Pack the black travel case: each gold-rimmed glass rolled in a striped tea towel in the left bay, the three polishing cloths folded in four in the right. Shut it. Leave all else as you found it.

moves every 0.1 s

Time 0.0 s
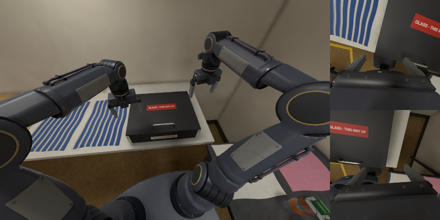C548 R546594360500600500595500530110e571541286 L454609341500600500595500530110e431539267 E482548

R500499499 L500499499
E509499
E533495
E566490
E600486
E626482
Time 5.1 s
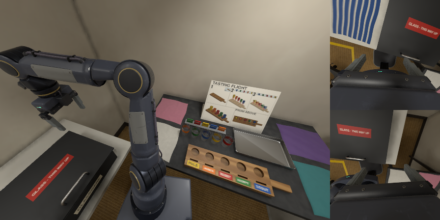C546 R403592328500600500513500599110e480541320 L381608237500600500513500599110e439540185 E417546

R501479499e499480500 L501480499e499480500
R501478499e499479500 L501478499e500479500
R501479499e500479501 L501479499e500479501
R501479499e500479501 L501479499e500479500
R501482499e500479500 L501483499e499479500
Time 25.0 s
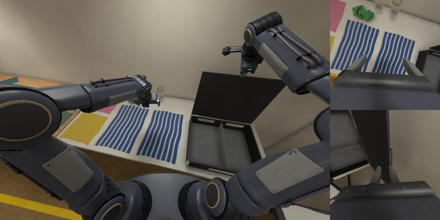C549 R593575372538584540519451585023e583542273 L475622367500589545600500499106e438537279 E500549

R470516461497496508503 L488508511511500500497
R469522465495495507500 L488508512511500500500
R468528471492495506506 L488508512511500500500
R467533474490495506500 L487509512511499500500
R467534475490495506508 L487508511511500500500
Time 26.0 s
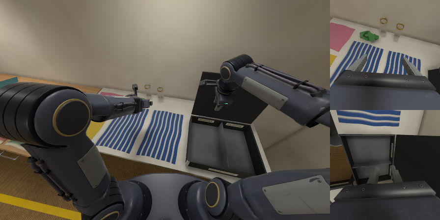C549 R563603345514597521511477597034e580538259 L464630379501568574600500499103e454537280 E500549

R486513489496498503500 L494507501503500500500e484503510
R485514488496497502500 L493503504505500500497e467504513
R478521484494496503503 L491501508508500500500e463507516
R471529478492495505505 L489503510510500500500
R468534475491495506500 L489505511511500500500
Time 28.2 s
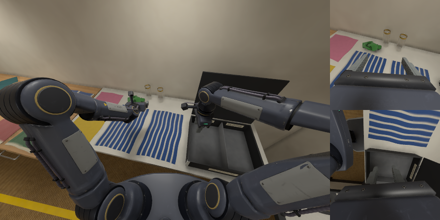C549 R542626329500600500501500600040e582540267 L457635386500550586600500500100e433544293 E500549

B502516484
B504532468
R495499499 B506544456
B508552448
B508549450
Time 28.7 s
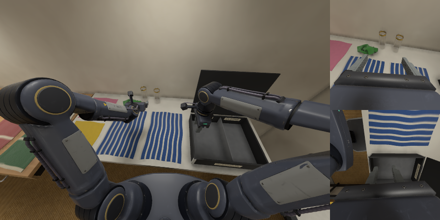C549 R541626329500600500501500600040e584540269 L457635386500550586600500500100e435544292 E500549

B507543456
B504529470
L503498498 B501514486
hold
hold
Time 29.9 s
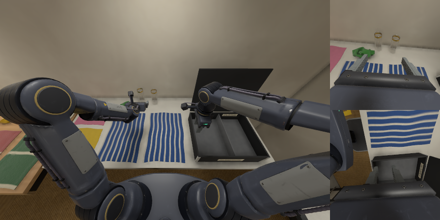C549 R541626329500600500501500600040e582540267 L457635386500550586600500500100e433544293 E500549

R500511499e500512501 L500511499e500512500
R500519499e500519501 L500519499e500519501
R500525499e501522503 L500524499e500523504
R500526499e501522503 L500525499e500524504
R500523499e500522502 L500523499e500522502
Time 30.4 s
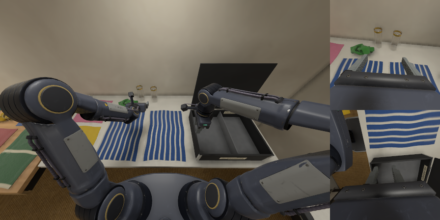C549 R542628329500600500501500600040e582542268 L457637386500550586600500500100e433546295 E500549

R500519498e500521500 L500520499e500521500
R499519498e500520500 L500519499e500520500
R500518499e500520500 L500518499e500520499
R500515499e499521498 L500514499e500518495
Re499513498 Le500510494
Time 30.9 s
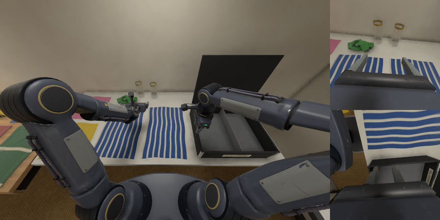C549 R542627329500600500501500600040e582540267 L457636386500550586600500500100e433544294 E500549

hold
hold
hold
hold
R500500499 L503502506
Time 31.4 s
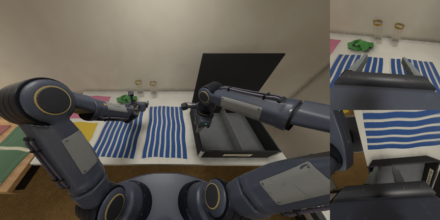C549 R541626329500600500501500600040e582540267 L457635386500550586600500500100e433544293 E500549

L506505514501500500495e499509516
L512509526502500500500
L516512535503500500492
L520513541503500500500
L520513543503500500496
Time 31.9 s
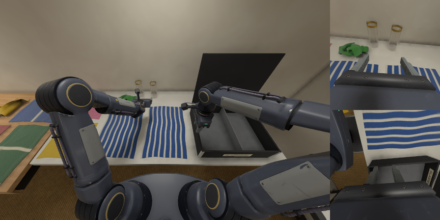C549 R541626329500600500501500600040e582540267 L464640401500547588600500500092e437552307 E500549

L521514544503500500500e521527533
L520514544503500500500e523529531
L519513543503501500500e522530528
L515513541503501500497e519530525
L509513537
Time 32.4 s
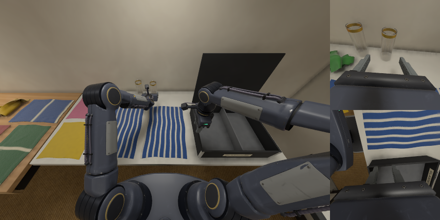C549 R541626329500600500501500600040e581540267 L473647422500544590600500499085e448567322 E500549

L505514534
L501513532
L500513531
L500512529
L500512527e514529512
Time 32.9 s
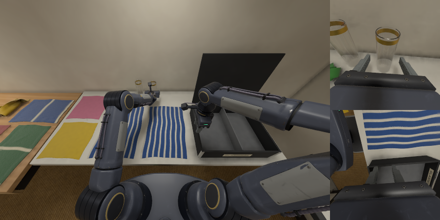C549 R541626329500600500501500600040e582540267 L475656442500543590600500499085e454582331 E500549

L499508520e513523509
L500505513501500500500e509516504
hold
L500500501
hold
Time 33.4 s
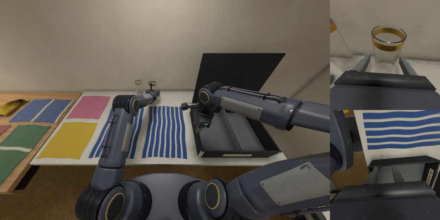C549 R541626329500600500501500600040e582540267 L475659449500542591600500499085e458589333 E500549

hold
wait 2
L499499498
L498498497
hold
hold
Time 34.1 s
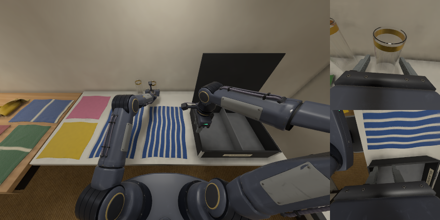C549 R541626329500600500501500600040e582540267 L475658448500542591600500500085e457588333 E500549

hold
L500500499500500500497
hold
L500499499
hold
L500499499500500500497
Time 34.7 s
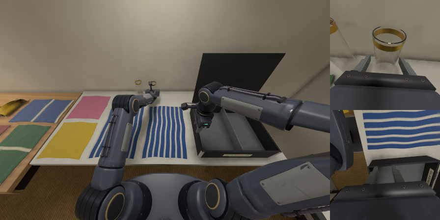C549 R541626329500600500501500600040e582540267 L475659448500542591600500500079e458589333 E500549

hold
L499499499500500500497
hold
L499499499500500499497
hold
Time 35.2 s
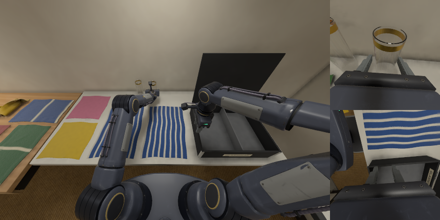C549 R541626329500600500501500600040e581540267 L475659449501542591600500500073e458589333 E500549

L500499499500500500497
hold
L500499499500500500497
hold
L499499499500500500497
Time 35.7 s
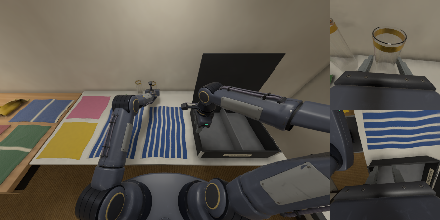C549 R541626329500600500501500600040e582540267 L475659449501543590600500499064e458589333 E500549

hold
L499499498501500500497
hold
L499499499500500500497
hold
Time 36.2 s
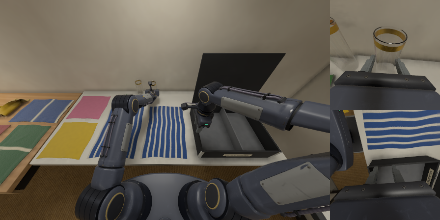C549 R541626329500600500501500600040e582540267 L475659449500542591600500500058e457589333 E500549

L501499499500500500497
hold
L500499499500500500497
L499499499
L499499499500500500497
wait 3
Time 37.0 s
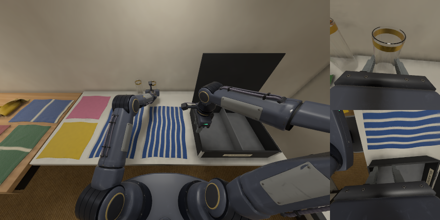C549 R541626329500600500501500600040e581540267 L475659449500542591600500499053e458589333 E500549

L499496498
L499492496
L500485493
L501480487
L503476478
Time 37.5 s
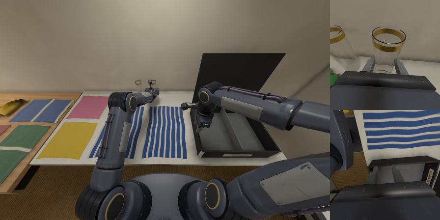C549 R541626329500600500501500600040e582540267 L475652445500542591600500500053e457583331 E500549

L504476469e495467484
L505479463499499498500e498466481
L506484463497497497500e501470481
L506492468495494495500e507477483
L505498474493492493500e512483486
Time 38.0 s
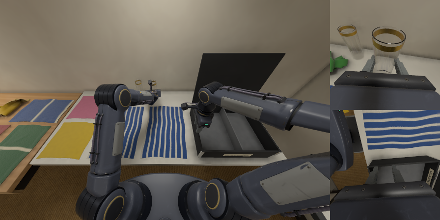C549 R541626329500600500501500600040e582540267 L478645428498547588600495505053e456566322 E500549

L505503477491491491500e514487488
L505504477490491490500e513489489
L504504478491491491500
L505504478491491491500
L506504478491491491500
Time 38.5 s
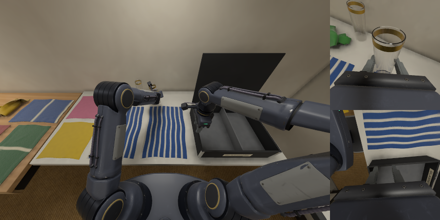C549 R541626329500600500501500600040e581540267 L481647416493562578595480524053e460560316 E500549

L505504477491491491500
L505504477490490491500
L505504477490490491500
L506504477491491490500
L506504477491492490500
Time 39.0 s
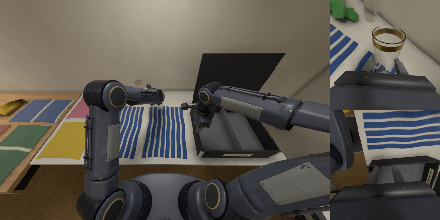C549 R541626329500600500501500600040e581540267 L484649405492575566586471542053e456557313 E500549

L506503478491491491500
L506504478491491491500
L507504477491491491500
L507503477490491491500
L506503477490490491500
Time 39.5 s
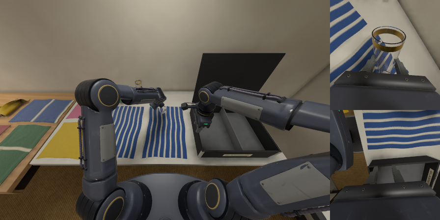C549 R541626329500600500501500600040e582540267 L488652393496587550571467563053e451556312 E500549

L506503478491491491500
L507503477491491490500
L507503478491491490500
L507503477491491491500
L507503477491491491500
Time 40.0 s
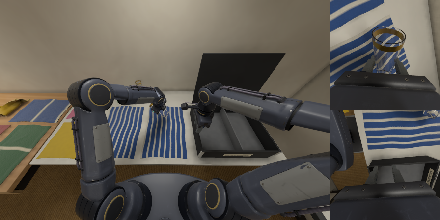C549 R541626329500600500501500600040e582540267 L492654382504593536555468577053e447555312 E500549

L507502477490490491500
L507502478491491491500
L507502478491491490500
L507502477491491490500
L507502478491491491500e487502502
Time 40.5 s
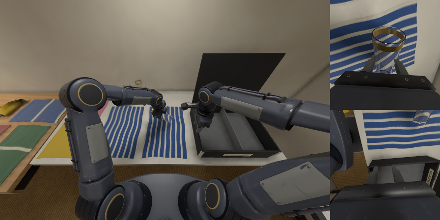C549 R541626329500600500501500600040e582540267 L496656369517597520533475591053e442555311 E500549

L508502478491491491500
L508502478491491491500
L508501478491491490500
L508501477490491490500
L507502478490491491500
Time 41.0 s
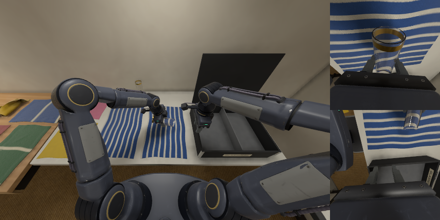C549 R541626329500600500501500600040e582540267 L500657358531595507514488598053e435556311 E500549

L507502479491491491500
L507503479492492491500
L506506484494494493500
L504510489495495495500
L502514493
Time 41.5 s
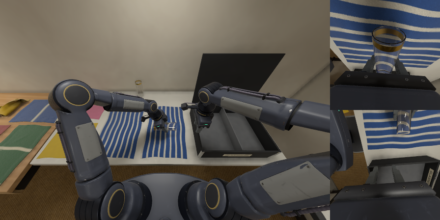C549 R541626329500600500501500600040e582540267 L503661350542591501501499600053e431558312 E500549

L501517496
L500518499
L500518499
L499513499
L499508499
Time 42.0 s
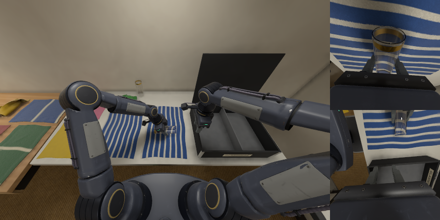C549 R541626329500600500501500600040e582540267 L503670350542591500500500600053e433562316 E500549

hold
L500500499
hold
L500499499
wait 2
L500500499
L500500499500500500503
L500500499
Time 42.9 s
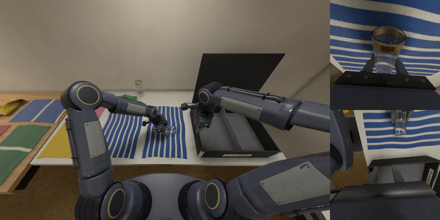C549 R541626329500600500501500600040e582540267 L503671350542591500501500600053e433563317 E500549

L500499499500500500510
hold
hold
hold
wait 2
L499500499500500500507
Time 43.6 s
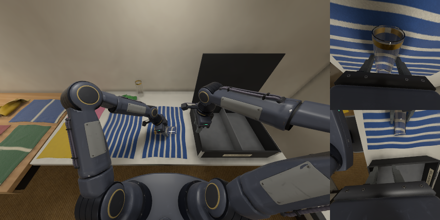C549 R541626329500600500501500600040e582540267 L503671350542591500501500600063e433563317 E500549

hold
hold
hold
R498502497 L498495499
R496505495 L496490499
R493509492 L492482499e487494490
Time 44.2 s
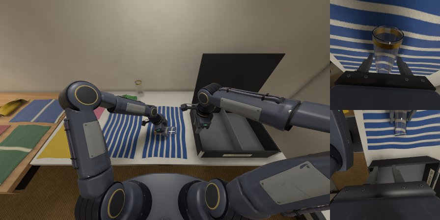C549 R541628328500600500501500600040e582540267 L503669350542591500501500600070e432562316 E500549

R491513490 L488476499e484491485
R489516488 L484475496500500501500
R489518487 L483477490500500503497
R489519487 L480485482500500507500
R488521487 L477492474500500511500
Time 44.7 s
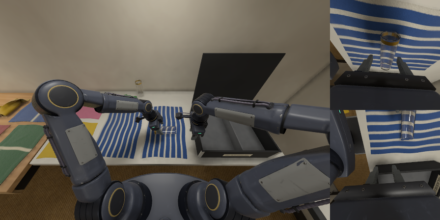C549 R535636323500600500501500600040e581541271 L494658346537593500501500600070e427554305 E500549

R489524488 L475499468500500514500
R489528489 L475503464500500515500
R489532489 L474505462499500516497
R489533490 L475506463499500516500
R489534489 L476509463500500514497
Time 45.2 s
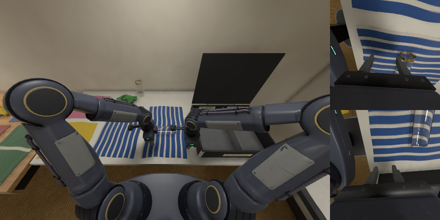C549 R529652317500600500501500600040e580544283 L481659328511599500501500600064e433544293 E500549

R489533489 L480513466500500510500
R490531490 L484518471500500506497
R492528492 L489520478500500504500e509502508
R495523495 L494518485500500502497
R497519497 L498516491
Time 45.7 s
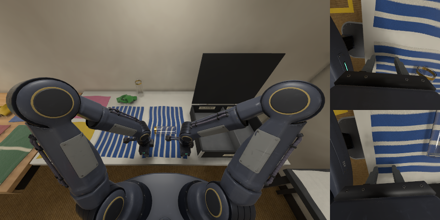C549 R525667313500600500501500600040e573550299 L473668315500600500501500600055e438543293 E500549

R499514498 L500513496500500500497
R500511498 L500510499
R500507499 L500507500500500500497
R500504499 L500504499
R500502500 L500501499500500500497
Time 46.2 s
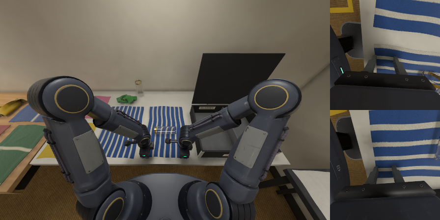C549 R525673313500600500501500600040e570552303 L473674314500600500501500600049e442545297 E500549

L500501499
L500501500500500500497
hold
R500502500500500500493 L500501500500500500490
L500501499500500500490
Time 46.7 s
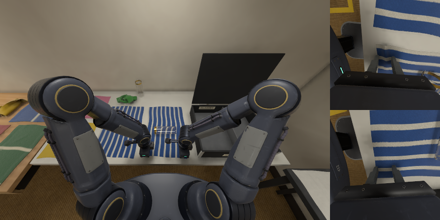C549 R525674313500600500501500600040e570552304 L473674314500600500501500600033e442545298 E500549

hold
hold
R500502499500500500496 L499501499500500500496
R500502500 L499501500
R500502501500500500493 L500501501500500500494
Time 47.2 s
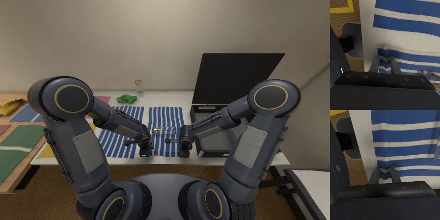C549 R525673313500600500501500600030e570552304 L473674314500600500501500600029e442545298 E500549

R500502502 L500501502
R500502502500500500496 L500501502501500500495
R500502502 L499501502
R500502502500500500495 L499501502500500500495
R500502503
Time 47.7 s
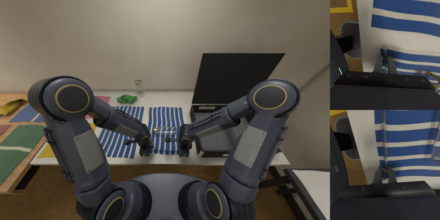C549 R524673314500600500501500600014e571553304 L473674315500600500501500600014e442545298 E500549

R500502503500500500496 L500501502500500500496
R501502502 L500501503
R501502502501500500497 L500501502500500500496
R501502502 L500501502
R500502502500500500500 L500501502
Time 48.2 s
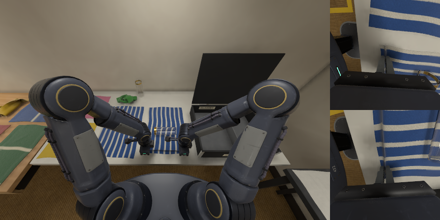C549 R525673316500600500501500600005e571553304 L473674317500600500501500600003e441546299 E500549

R500502503 L500501502
L500501502
R501502502 L500501502
R501502502 L500501502
hold
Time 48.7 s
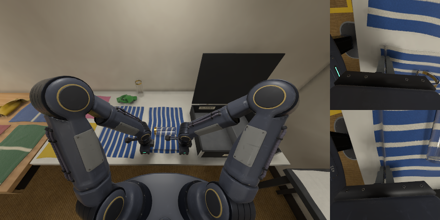C549 R525673317500600500501500600005e571553305 L473674318500600500501500600003e441546299 E500549

R500502501
hold
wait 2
R500497501 L499496501
R500492502 L499491501
R500487503500500500495 L500487501501499500495
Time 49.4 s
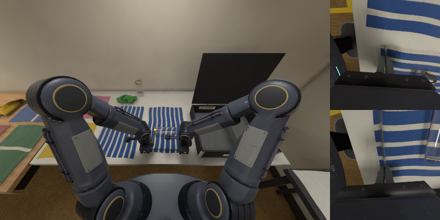C549 R525672317500600500501500600004e572553303 L473672318500600500501500600003e440545298 E500549

R500485503 L500486502
R500483504 L500484504500500500500
R500483505 L500483506
R500482508 L500483507
R500482510 L500483509
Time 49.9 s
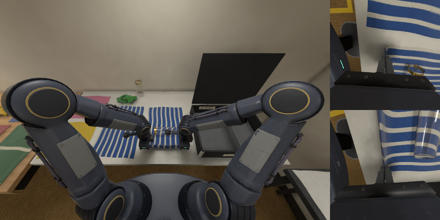C549 R525664320500600500501500600003e575550298 L473664320500600500500500600002e435543292 E500549

R500481511 L500482510
R500481512 L500481512
R500481515e506500496 L500481514
R500483516e505501499 L500483516
R501485519e503502501 L500485518
